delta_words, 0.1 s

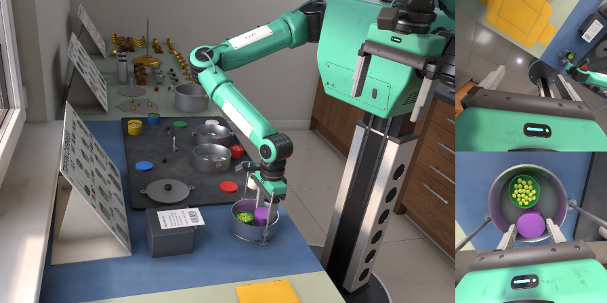R 182 690 987, 1 100 0, -35 0 94, 65. L 295 217 667, 0 100 1, -60 -1 80, 110. Base. Camera 1504, 5 46 89, 99 -10 0

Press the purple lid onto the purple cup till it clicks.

R down 1 tipaway 0 open 8 L right 0 B500500500
